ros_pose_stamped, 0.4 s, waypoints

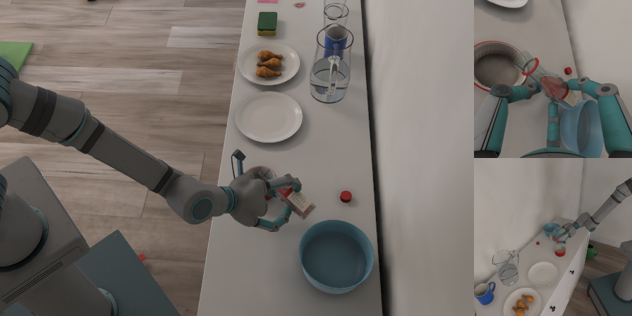R 590 -331 876, 77 -17 -62, 6 -94 34, 50, tips 0 -33 177, 37 20 179, -25 15 177. Camera 190 -746 1868, 32 48 -81, 78 -62 -7
pose: {position: {x: 0.5899, y: -0.3311, z: 0.8762}, orientation: {x: 0.893, y: 0.101, z: 0.414, w: 0.142}}
gripper: {position: 0.0498}
thumb: {thumb_x: 0.0000, thumb_y: -0.0329, thumb_z: 0.1772}
index: {index_x: 0.0367, index_y: 0.0205, index_z: 0.1785}
middle: {middle_x: -0.0252, middle_y: 0.0149, middle_z: 0.1766}

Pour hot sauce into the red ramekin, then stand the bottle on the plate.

pose: {position: {x: 0.6035, y: -0.3330, z: 0.8841}, orientation: {x: 0.873, y: 0.214, z: 0.393, w: 0.194}}
gripper: {position: 0.0330}
thumb: {thumb_x: 0.0000, thumb_y: -0.0239, thumb_z: 0.1742}
index: {index_x: 0.0177, index_y: 0.0104, index_z: 0.1725}
middle: {middle_x: -0.0152, middle_y: 0.0089, middle_z: 0.1727}
